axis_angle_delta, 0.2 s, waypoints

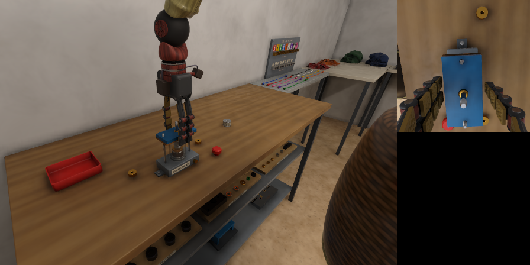R 537 313 121, 0 0 -100, 97 25 0, 70. Camera 52 501 409, 77 -42 -49, -47 -88 1

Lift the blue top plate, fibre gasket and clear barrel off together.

position: 0.0 -0.1 -0.8; rotation: 0.45 -0.76 0.47 0.2
